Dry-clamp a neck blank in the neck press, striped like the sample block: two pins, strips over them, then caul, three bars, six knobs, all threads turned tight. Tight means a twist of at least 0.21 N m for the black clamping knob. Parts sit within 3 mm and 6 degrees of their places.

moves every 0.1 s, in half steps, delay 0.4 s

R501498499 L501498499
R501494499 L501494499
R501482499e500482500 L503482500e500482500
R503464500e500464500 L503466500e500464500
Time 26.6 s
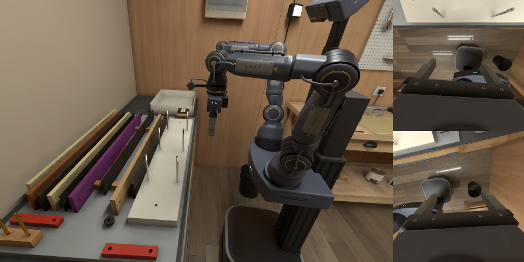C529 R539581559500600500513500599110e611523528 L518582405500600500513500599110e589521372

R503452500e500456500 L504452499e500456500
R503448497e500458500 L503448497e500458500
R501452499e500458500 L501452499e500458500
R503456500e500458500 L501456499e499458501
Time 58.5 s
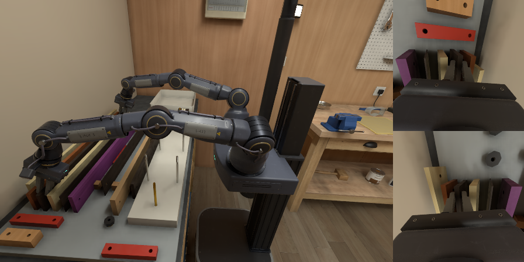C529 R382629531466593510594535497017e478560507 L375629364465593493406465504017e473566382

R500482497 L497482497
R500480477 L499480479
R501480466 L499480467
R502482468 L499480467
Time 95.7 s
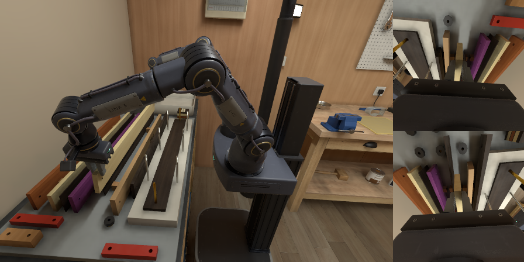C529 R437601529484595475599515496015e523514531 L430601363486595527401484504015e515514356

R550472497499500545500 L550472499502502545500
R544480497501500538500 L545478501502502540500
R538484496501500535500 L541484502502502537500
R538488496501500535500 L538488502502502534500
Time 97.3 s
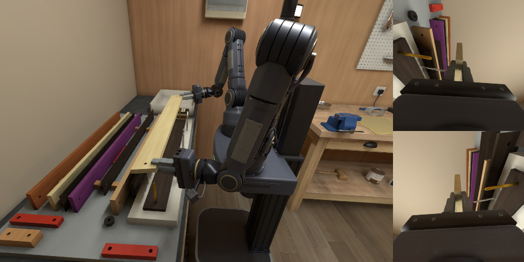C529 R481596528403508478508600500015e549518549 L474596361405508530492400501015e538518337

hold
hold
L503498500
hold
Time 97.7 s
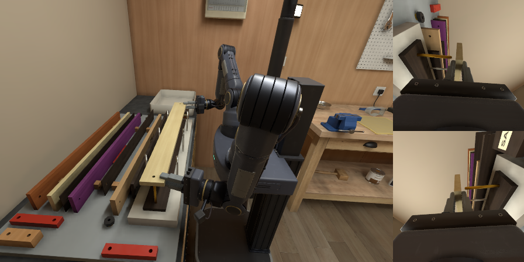C529 R483606528402500478500600500015e547531560 L476606361405501530499400501015e533530327

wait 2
R500500500 L501498501501500504500
R499502501 L501502501
R499504501 L501504501
R500506500 L503506500
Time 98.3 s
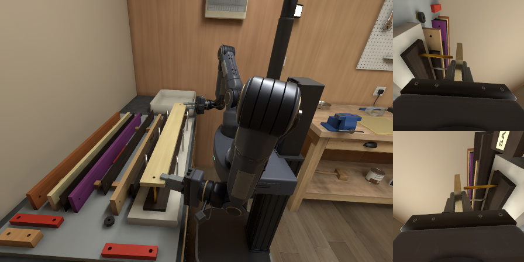C529 R483606528402501478501600500015e547531560 L477607361405501530499400501015e533530327

R501508499 L503506500
R503506500 L501506501
R503506500 L501506501
R503506500 L503506500
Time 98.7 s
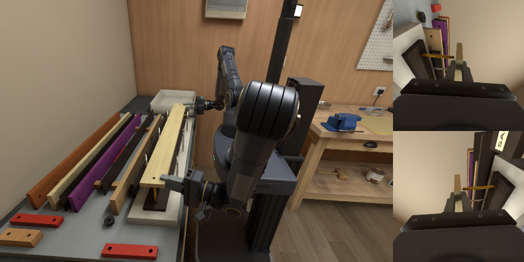C529 R483608528402500478500600500015e546532561 L477608361404500529500400500015e532532326

hold
hold
L501498501
hold
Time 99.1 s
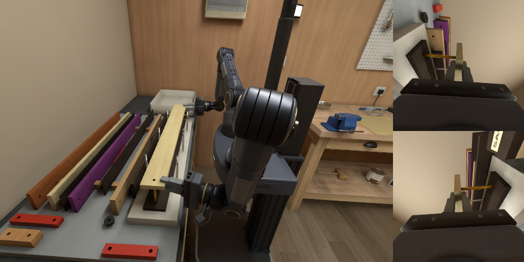C529 R483609528402500478500600500015e545534562 L477610361404500529500400500015e531534324

R501500499 L503500500
R501510499 L503514500
R501524499 L500532500e495540474
R501536499 L500550500
R501544499 L500562500
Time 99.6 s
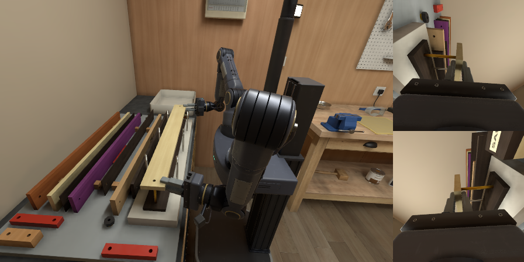C529 R483610528402500478500600500015e545535562 L477610361404500530500400500015e531535324

R501546499 L500556500
R501546499 L500542500496500499510
R503538500 L500522500496500493500
R503530500497500500510 L500506500497500486500
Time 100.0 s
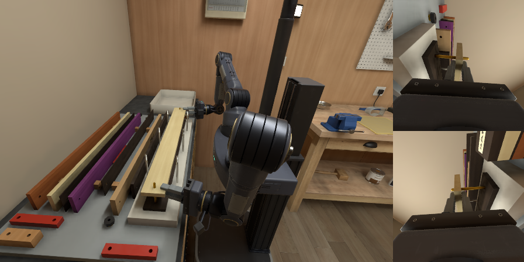C529 R483617528402501478500600501015e544544567 L476621361405499530500400499015e528548318

R500514500499500496500 L500498500498500477500
R500502500499500487500 L501498501499500473500
R500498500500500480500 L501498501499500470500
R500500500499500476500 L503500500498500472500
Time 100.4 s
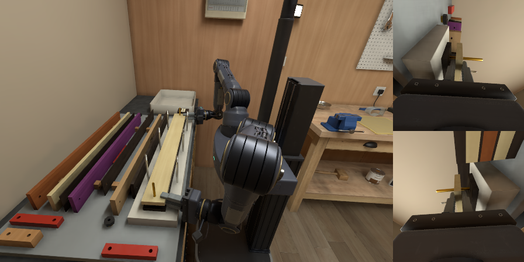C529 R483626528402502478502600500015e542552570 L476627361405503530496400500018e527553316

R501500501498500472500 L507498499499500482500
R504500501499500470500 L513498499500500489500
R511502500500500480500 L516498499500500492500
R514502500500500489500 L514500500499500493500
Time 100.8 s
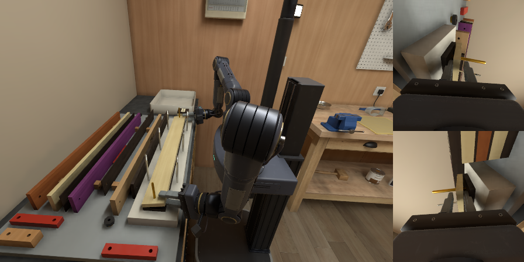C529 R482627528403513478513599500025e541548568 L476627361408524530476403501026e526540323

R518502499499500490500 L514500500
R521502499499500490500 L517498500
R523500500 L521498499
R523502500 L521498499
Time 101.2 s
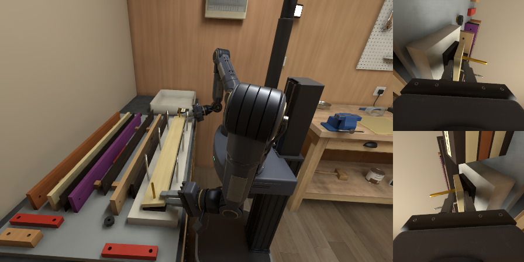C529 R482627528407528478529596499024e540536561 L478627361410532530467406501025e528533327

R523502500500500497500 L514498500
R523500500
R514496500
hold
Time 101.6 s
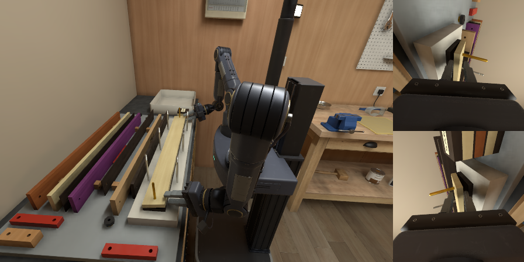C529 R485627527408532478533594498025e541533560 L481627361410533530466406502025e529532327

hold
hold
hold
R500474514499496493488 L499476487502504493488
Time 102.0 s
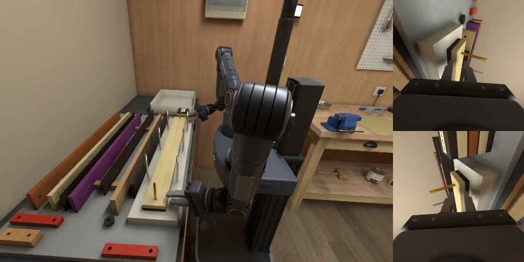C529 R489627527408533478534594498025e543532560 L482627361410533530466406502025e530532327

R497444528495490486500 L496448473505510485500
R492416541492484477500 L492420466507514479500
R485402548491482470500 L484406466508516473500
R467402549492488466500 L466408485506512466500
R445412544494496462500 L449418510504506460500
R430434537497500456500 L439432526499502462500
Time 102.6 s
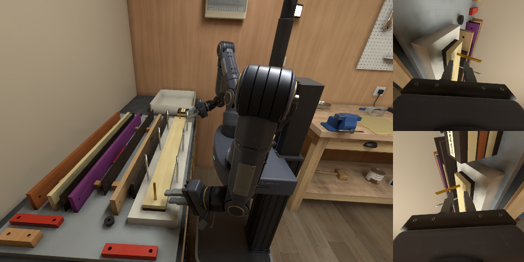C529 R488620531412539472541591498025e547515545 L481620357415539535459409501025e536516340

R420454533501502455500 L434446533498500463500
R413474528502504453500 L429462538498498460500
R406502518504506449500 L423490544495496457500
R401524512505506448500 L419512545492496457500
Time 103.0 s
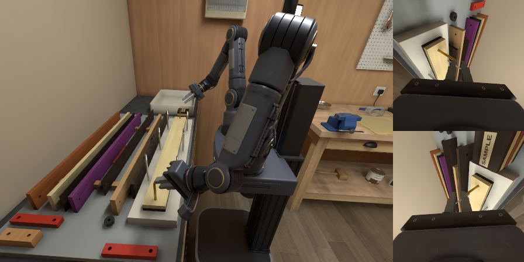C529 R479600542429560463565576498013e554504527 L472601356430558542437422503013e550502359

R398532510508506448500 L416520548489496457500
R406532510509506449500 L421524545491496459500
R415534510508506453500 L429526541492496460500
R419548508506506461500 L427524543489496460500
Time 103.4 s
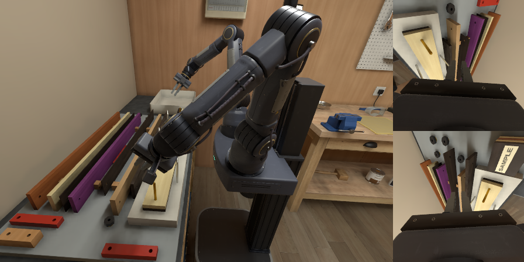C529 R462596547450580465585552498013e546506531 L459595364447575540419441504013e548502359

R426558507505504468500 L427526543489496460500
R448564503503502480500 L427542540492496466500
R470566501 L426564535493498470500
R487542501 L446570522496500482500
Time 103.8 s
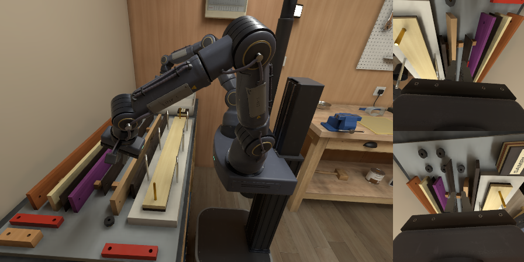C529 R438604549487595472599512496013e510526535 L438601375477592532404473506013e518511360

L469564508
L489536497
R504496499 L500512497
hold
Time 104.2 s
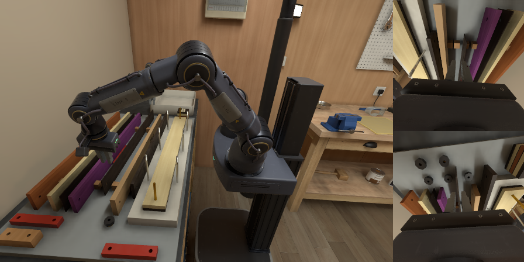C529 R428619550499596474600499495013e497540534 L422612384500597526400499506013e493527368

L500498500500498500500
hold
hold
hold
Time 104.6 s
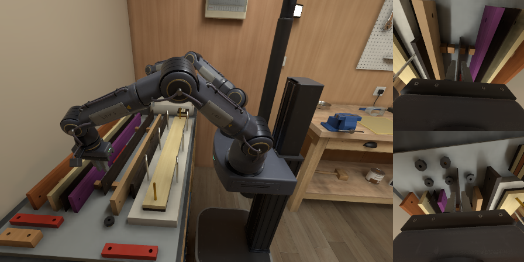C529 R427619550499596474600500495013e497540534 L419619384501597526400500505013e491530368

hold
hold
hold
R503496497
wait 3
R503510500 L501510499500502500500
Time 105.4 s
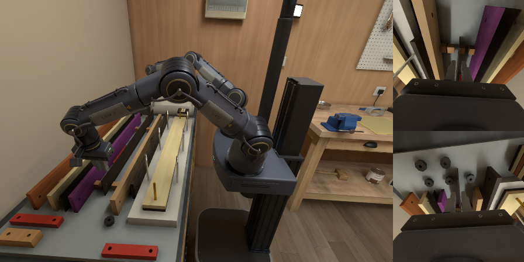C529 R427619550498596474600500495013e497540534 L419619384501597526400500505013e490530369

R503524500 L500522497
R501536499501500499500 L501536499
R501542499 L503542500
R503538497 L503538497
R504528499 L503528497
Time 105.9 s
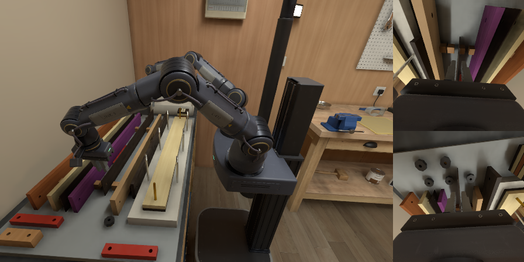C529 R427619550498596474600500495013e497540534 L419620384501597526400500505013e490530369

R504514499 L503514500
L503504500
R501498499
R501498499500500500487 L501498499500500500487
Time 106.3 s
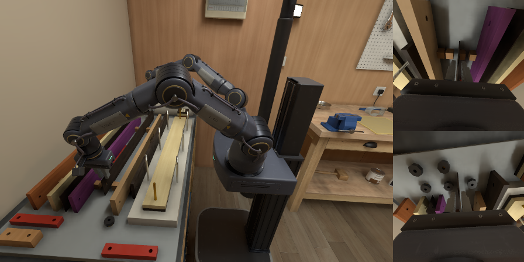C529 R427629550499597474600500495013e495544535 L419629384501597526400500505013e487535368

hold
hold
hold
hold
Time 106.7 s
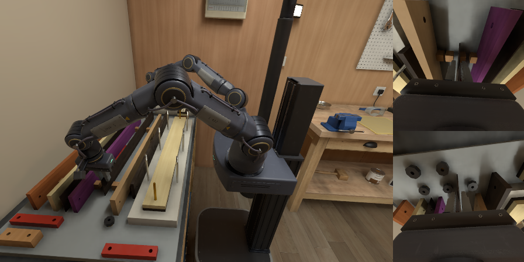C529 R428630550499597474600499495013e495544535 L419630384501597526400500505013e487535368

hold
hold
hold
R501470499 L503470500
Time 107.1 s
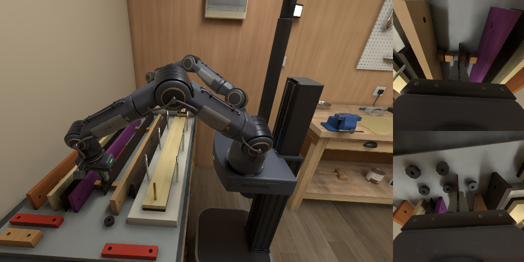C529 R428630550499597474600499495003e495544535 L419630384501597526400500505003e487535368

R501438499 L503440500
R504408499 L504410499
R509392497501500504500 L507392496499500504500
R524398491500500517500 L524398488500500517500
R541418482502500531500 L544418480499500531500
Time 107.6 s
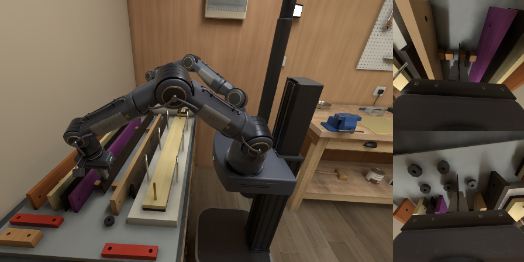C529 R427626550499597474600499495002e495543535 L419626384501597526400500505002e488534368

R554436476502500542500 L558436474501500541500
R561450471501498550500 L564450471502500548500
R564460469500498552500 L568462470503500552500
R564462469499498554500 L568464470503502555500
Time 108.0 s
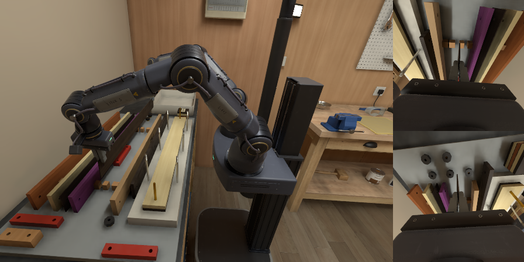C529 R430606549490596475600508495002e503531533 L422605382493596526401491505002e497522368

R558468471499498548500 L563468473503502550500
R549476475499498540500 L551476478504502538500
R539482479501498533500 L540482484502502531500
R537482481499498531500 L540484487502502531500
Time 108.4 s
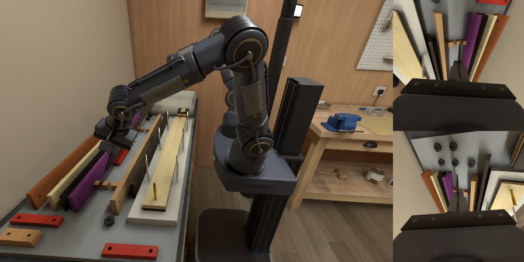C529 R443595542456587477590544496002e531511531 L435595376458586528411455504002e525507361

R537486484501498530500 L541486488501502530500
R537490484501498530500 L540490489501502530500
R537492484499498528500 L537492489502502528500
R540494481499498531500 L541494488504502533500
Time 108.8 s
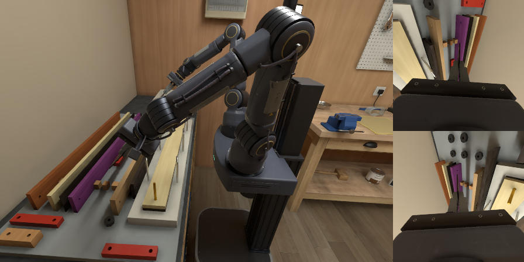C529 R454590537431569477571570497002e553503526 L447590371433568529429429503002e548502360

R548498478501498538500 L548498487502502540500
R557504478501498547500 L557502484503502547500
R564512477502498551500 L563512484502502551500
R568524479502498554500 L567522483502500554500e435550404
